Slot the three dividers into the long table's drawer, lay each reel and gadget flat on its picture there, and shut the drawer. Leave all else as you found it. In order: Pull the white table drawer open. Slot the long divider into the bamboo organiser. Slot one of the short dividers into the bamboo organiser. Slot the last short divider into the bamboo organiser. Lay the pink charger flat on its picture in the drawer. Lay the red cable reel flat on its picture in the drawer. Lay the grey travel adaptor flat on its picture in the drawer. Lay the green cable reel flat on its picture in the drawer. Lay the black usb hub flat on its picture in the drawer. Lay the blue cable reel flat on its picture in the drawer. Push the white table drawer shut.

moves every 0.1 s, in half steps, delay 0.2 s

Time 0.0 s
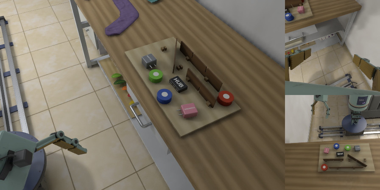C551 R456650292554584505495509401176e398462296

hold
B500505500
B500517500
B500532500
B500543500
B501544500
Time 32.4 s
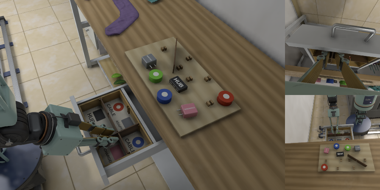C551 R469676343559575530455500589026e420495317

R500482500
R502462504498498500500
R516446521498492500500
R536442541500486502500
R553444558500478502500
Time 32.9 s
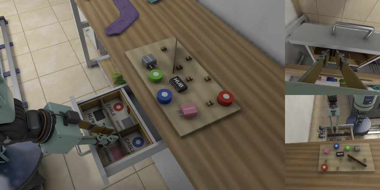C551 R469672343559575530455500589026e418491319

R560446569500474500500
R565454575502470500500
R565454577502468500500
R567456576502468498500
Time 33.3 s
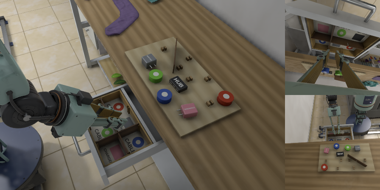C551 R479661354554576537443500582026e416480331

R567456576502468498500
R565458575502466498500
R567458576502466498500
R567460578502466498500
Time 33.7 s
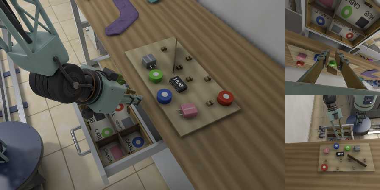C551 R493651371543576548425500567026e418476343

R567462578502468498500
R567464578502468498500
R567464578504470498500
R567466578504472498500
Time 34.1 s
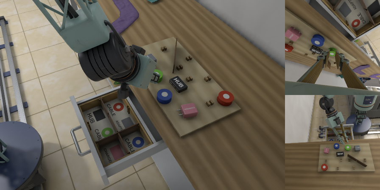C551 R507643387529576557411500546026e422478353

R567470578504474498500
R565476577504476496500
R560484569504482496500
R547496554504490496500
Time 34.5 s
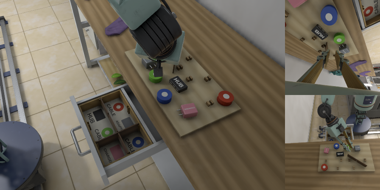C551 R522635403515577562403499525026e429485363

R529506536
R514508517
hold
hold
